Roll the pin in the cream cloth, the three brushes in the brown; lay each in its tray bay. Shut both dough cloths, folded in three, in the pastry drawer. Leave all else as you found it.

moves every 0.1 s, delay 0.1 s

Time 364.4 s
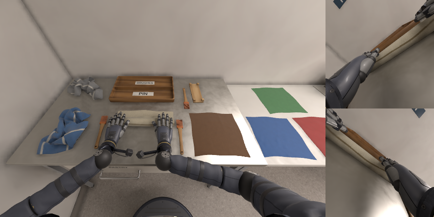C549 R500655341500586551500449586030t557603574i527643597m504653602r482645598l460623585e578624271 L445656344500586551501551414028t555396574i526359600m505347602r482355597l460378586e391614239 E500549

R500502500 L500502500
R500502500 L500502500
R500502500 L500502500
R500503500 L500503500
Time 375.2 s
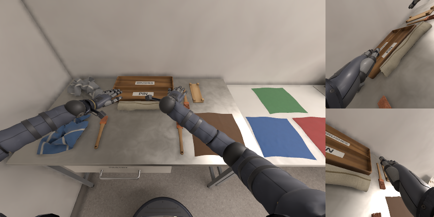C549 R518632377510595528537470588028t556604574i526639602m504653602r482645597l460623585e568611293 L431633368509595529462530412030t556396574i527357597m505347602r482355597l460378586e375579268 E500549

R515494488496515504500 L488493477495514504500
R515494488496515504500e497499502 L489494477496514503500
R514495489496514503500i500499500 L490495478496514503500
R514495490495514503500i500503496 L491495479495514503500
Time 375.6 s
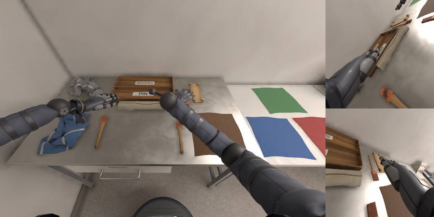C549 R525630371509597520557478579028t556604574i526641600m504653602r482645597l460623585e566612293 L426630358509597521443522421030t556396574i527357597m505347602r482355597l460378586e370569263 E500549

R514496491495515503500 L491495479495515504500
R514496492496515503500 L491496480496515504500
R513496492496514503500 L492497480496515503500
R512496494496514504500i500499500e487503498 L492497481495515503500
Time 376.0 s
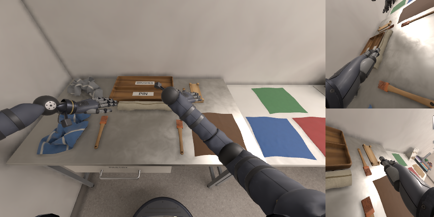C549 R531628367508599512575486565028t556604574i526641600m504653602r482645597l460623585e564612293 L422628348507599513425514435030t556396574i527357597m505347602r482355597l460378586e368565259 E500549

R512497495496514504500i501503496e466513487 L493497482495514504500
R512499494496514503500i501503496e456514483 L493498483496514504500
R512500494495514503500e459506487 L493498483496515503500
R511499497496514503500e465499493 L494498485496513503500
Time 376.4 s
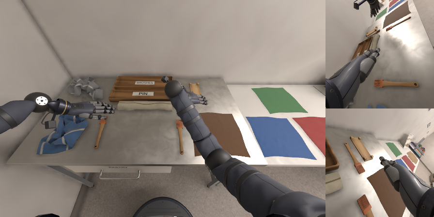C549 R536627364503600504588495548028t556604574i526640601m504653602r482645598l460623585e552615289 L418627340504600505412506453030t556396574i527357597m505347602r482355597l460378586e367564257 E500549

R509501498497511502500e474497497 L496499489496510503500
R506501499498507501500e484497499 L498500493497507502500
R503500500e493498500 L500500497499504501500
hold
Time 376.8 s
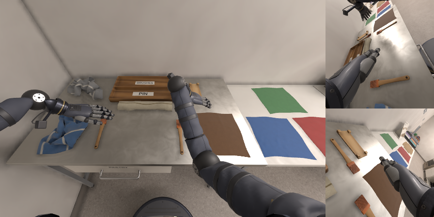C549 R539627363500600500594500535028t556604574i527640601m504653602r482645598l460623585e540615286 L417627335501600500406501465030t556396574i527357597m505347602r482355597l460378586e367563257 E500549

L500500500
hold
Lt501500500i500500501
Lt514511507i499506507m500504504r500501501
Lt522538524i497518517m500514512r502507508l501501502
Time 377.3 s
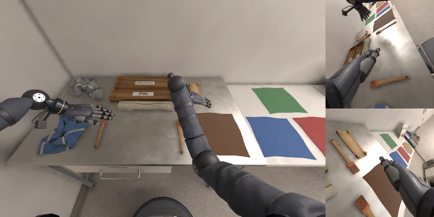C549 R539627363500600500594500535028t556604574i527640601m504653602r482645598l460623585e540615287 L417627335500600500406500466030t557397575i527356597m505347602r482355597l460378586e367563257 E500549

Lt509568541i495526521m499529519r503515514l504506507
Lt471587543i496525517m499537518r504531520l508513513
Lt442581526m500529510r503524515l509514513
Lt452547510i499513506m500518504r502515508l507509508
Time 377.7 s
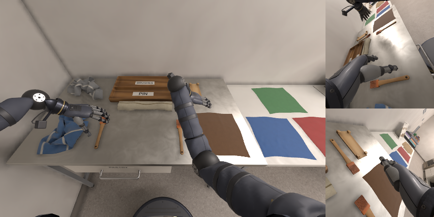C549 R539627363500600500594500535028t556604574i527640601m504653602r482645598l460623585e540615287 L417627336500600500406500466076t558474622i522384620m504381623r486379616l466386595e367563257 E500549

Lt475525498r501510504
Lt493510497l502504503
Lt493506498
Lt494502499
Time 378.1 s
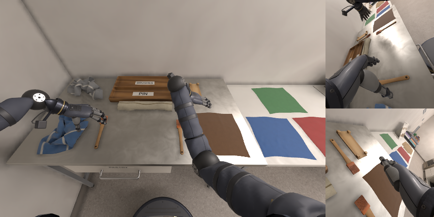C549 R539627363500600500594500535028t556604574i527640601m504653602r482645598l460623585e540615287 L417627335500600500406500466096t520511624i521394624m504393625r487392622l472396602e367563257 E500549

Rt512491505i499498501m500497503r500499501
Rt522465522i497486513m500486513r501494506l501498502
Rt512435539i496476518m500476517r503483515l503496505
Rt476414544i496476515m500466517r504472519l507490511
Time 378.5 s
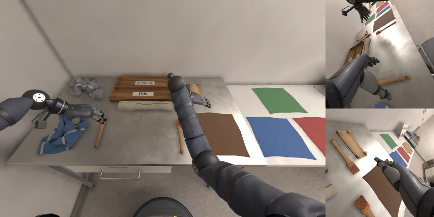C549 R539627363500600500594500535038t573584588i524630610m504645610r483641602l461622586e540615287 L417627335500600500406500466096t515512623i521394624m504393625r487393622l472396602e367563257 E500549

Rt446418529i497481510m499472512r504470517l511482516
Rt451446511i499490504m499481506l508487511
Rt470474499m500489502r501490504
Rt490489497l501498502
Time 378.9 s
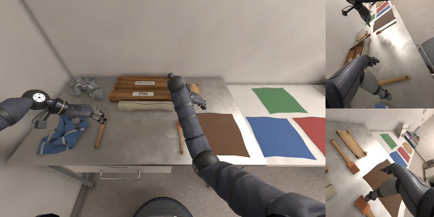C549 R539627363500600500594500535096t526495625i521606624m504611625r487609621l471606601e540615287 L417627335500600500406500466096t515512623i521394624m504393625r487393622l472396602e367563257 E500549

Rt492495498l501499501
hold
hold
hold
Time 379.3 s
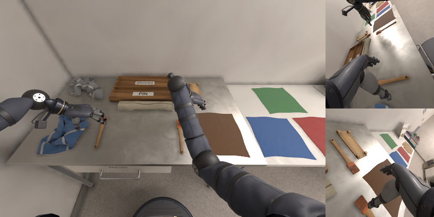C549 R539627363500600500594500535096t516488623i521605624m504607625r488607622l472605602e540615287 L417627335500600500406500466096t515512623i521394624m504393625r487393622l472396602e367563257 E500549

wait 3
B509500500
B524500500
B538500500
B544500500
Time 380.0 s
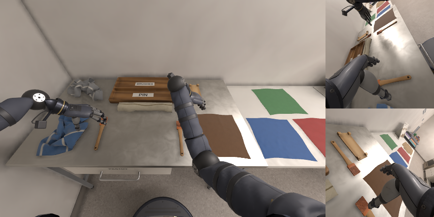C548 R539626364500600501594500535096t515488623i521605624m504607625r488607622l472605602e540615289 L417626336500600501406501466096t515512623i521394624m504393625r487393622l472396602e367564260 E500549

B542500500
B531500500
B514500500
hold
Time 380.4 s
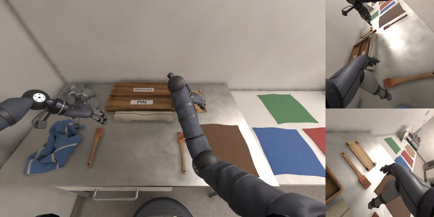C549 R539628362500600499594500535096t515488623i521605624m504607625r488607622l472605602e540615284 L417628335500600499406500466096t515512623i521394624m504393625r487393622l472396602e367563255 E500549

hold
hold
hold
hold
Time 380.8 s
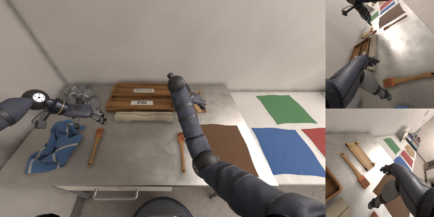C548 R539626364500600501594500535096t515488623i521605624m504607625r488607622l472605602e540615289 L416626336500600501406501466096t515512623i521394624m504393625r487393622l472396602e367564259 E500549

hold
hold
hold
hold
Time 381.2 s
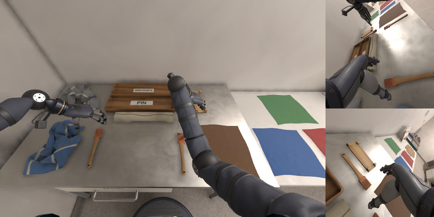C549 R539627363500600500594500535096t515488623i521605624m504607625r488607622l472605602e540615286 L417627335500600500406500466096t515512623i521394624m504393625r487393622l472396602e367563257 E500549

hold
hold
hold
hold
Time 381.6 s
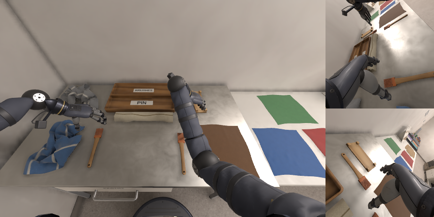C549 R539627363500600500594500535096t515488623i521605624m504607625r488607622l472605602e540615286 L417627335500600500406500466096t515512623i521394624m504393625r487393622l472396602e367563257 E500549

hold
hold
hold
hold
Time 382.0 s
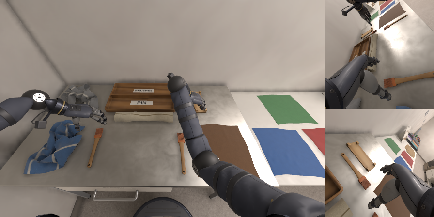C549 R539627363500600500594500535096t515488623i521605624m504607625r488607622l472605602e540615287 L417627336500600500406500466096t515512623i521394624m504393625r487393622l472396602e367563257 E500549

hold
R501500502500502500500t500512502i500489502m500492501r500493500l500495503 L500500499500502500500t500488501i500511501m500508500r500507500l500505503
R502501506500505500500t500518502i500483502m500487501r500488500l501491505 L499501499500503500500t500483501i500516501m500513500r500512500l500509505
R503503509500507500500t500516501i500485501m500487500r500489500l501491504 L498503500500505500500t500485501i500514501m500513501r500511500l500509504
